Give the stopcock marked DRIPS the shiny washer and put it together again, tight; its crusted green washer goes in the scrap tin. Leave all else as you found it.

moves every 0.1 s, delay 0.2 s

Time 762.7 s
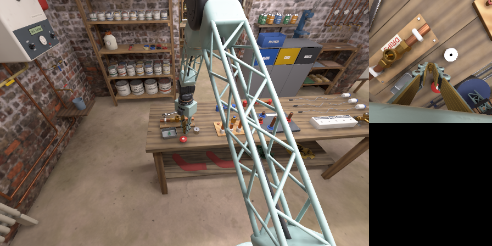C542 R498695446500600500576500435018e514513382

R499466501500488500500
R497466505500485500500
R494466509499484500500
R491468514499483500500
R487473520500483500500
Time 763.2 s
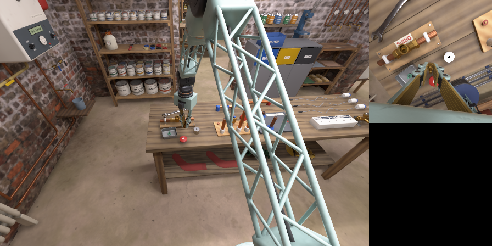C542 R497680447500600501588500453018e515504376

R485478524500483500500
R483485527500484500500
R481490529500484500500
R481495530501484501500
R482500528502484501500
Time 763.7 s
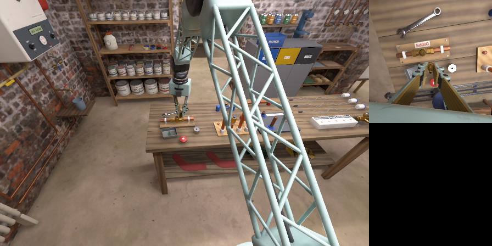C542 R489668459500600499599499484018e513504375

R487508519502487501500
R493514510502490501500
R498514504502494501500
R500510501
R501506500
